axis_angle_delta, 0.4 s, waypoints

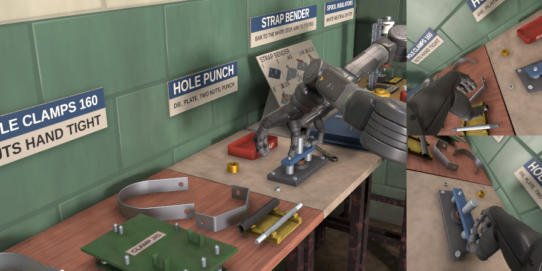R 523 -110 57, 0 0 -100, 87 49 0, 6, tips 18 31 106, 18 61 108, 7 43 69, -9 40 61, -21 40 55. L 536 188 153, 0 0 -100, -100 0 0, 46, tips 15 -16 125, 21 -77 126, 4 -78 125, -13 -78 122, -27 -80 109. Base. Camera 247 1334 606, 37 -87 -33, -92 -38 -4

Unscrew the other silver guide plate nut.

right position: -0.1 0.0 0.0; rotation: 0.00 0.00 -1.00 45.7; gripper: 1.4; thumb: -0.1 -0.5 0.0; index: -0.1 0.4 -0.1; middle: 0.0 0.0 0.4; ring: 0.0 0.0 0.3; little: 0.1 0.0 0.2
left position: 0.0 0.0 0.0; gripper: 4.6; thumb: 0.0 0.1 0.0; index: 0.0 0.0 0.0; middle: 0.0 0.0 0.0; ring: 0.0 0.0 0.0; little: 0.0 -0.1 0.0
base: 0.0 0.0 0.0
